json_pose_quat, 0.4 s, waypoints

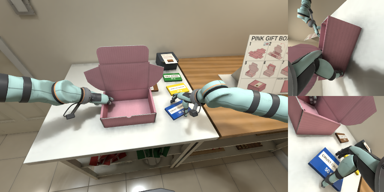R 474 -233 882, 0 0 -100, 93 38 1, 80, tips 12 -7 104, 18 86 105, 3 86 105. L 542 103 883, 49 -9 -87, 8 100 -6, 5, tips 13 -28 104, 18 -45 105, 4 -45 104. Base. Head -8 38. Camera 169 -13 1324, 66 -11 -74, -14 -99 2
{"right": {"position": [0.474, -0.233, 0.882], "rotation": [0.001, 0.557, 0.830, 0.003], "gripper": 0.080, "thumb": [0.012, -0.007, 0.104], "index": [0.018, 0.086, 0.105], "middle": [0.003, 0.086, 0.105]}, "left": {"position": [0.542, 0.103, 0.883], "rotation": [0.257, 0.030, 0.965, -0.037], "gripper": 0.005, "thumb": [0.013, -0.028, 0.104], "index": [0.018, -0.045, 0.105], "middle": [0.004, -0.045, 0.104]}, "base": [0.000, 0.000, 0.000], "head": [-0.140, 0.657]}

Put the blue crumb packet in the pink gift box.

{"right": {"position": [0.475, -0.233, 0.869], "rotation": [0.001, 0.557, 0.830, 0.004], "thumb": [0.013, -0.007, 0.104]}, "left": {"rotation": [0.259, 0.030, 0.965, -0.038], "gripper": 0.000, "thumb": [0.014, -0.039, 0.101], "index": [0.017, -0.037, 0.101], "middle": [0.004, -0.043, 0.103]}}
